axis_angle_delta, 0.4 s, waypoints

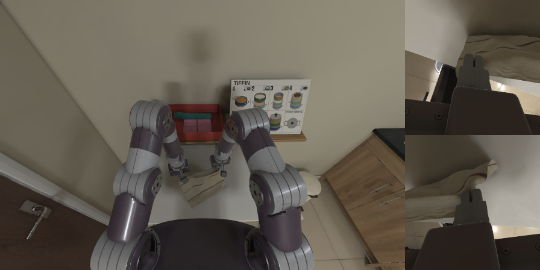R 458 -86 255, 15 4 -99, 26 -97 0, 2. L 402 113 255, 5 -2 -100, 26 -96 3, 1. Base. Head 0 48. Camera 22 0 1009, 67 0 -74, 0 -100 0

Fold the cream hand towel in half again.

right position: 3.6 1.0 -3.8; rotation: 0.23 -0.97 -0.02 3.8; gripper: 0.0
left position: 3.6 1.1 -3.8; rotation: 0.00 -1.00 0.01 3.1; gripper: 0.0
base: 0.0 0.0 0.0
